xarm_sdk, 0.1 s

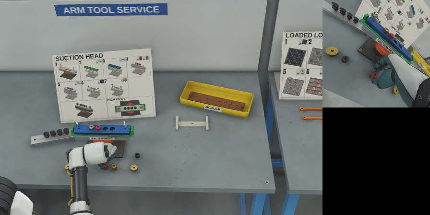R 450 -353 29, -1 0 -100, 100 -1 -1, 11, tips 16 33 124, 24 57 125, 6 61 125, -10 40 62, -21 39 57. Base. Camera -596 -686 1379, 71 6 -70, 4 -100 -5
arm.set_servo_cartesian([450.4, -353.3, 28.6, -179.6, -0.2, 89.3])
arm.set_gripper_position(101)
arm.move_thumb(15.5, 32.7, 123.8)
arm.move_index(24.2, 57.4, 125.5)
arm.move_middle(6.4, 60.7, 125.4)
arm.move_ring(-9.7, 40.0, 62.4)
arm.move_little(-21.1, 39.2, 56.7)
base.move(0.0, 0.0, 0.0)

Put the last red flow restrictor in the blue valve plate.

arm.set_servo_cartesian([451.5, -353.8, 47.5, -179.6, -0.2, 89.3])
arm.set_gripper_position(0)
arm.move_thumb(16.9, 44.1, 120.6)
arm.move_index(22.5, 51.0, 123.5)
arm.move_middle(6.3, 54.2, 122.7)
arm.move_ring(-9.7, 40.0, 59.7)
arm.move_little(-20.1, 40.2, 55.1)
base.move(0.0, -0.1, 0.0)
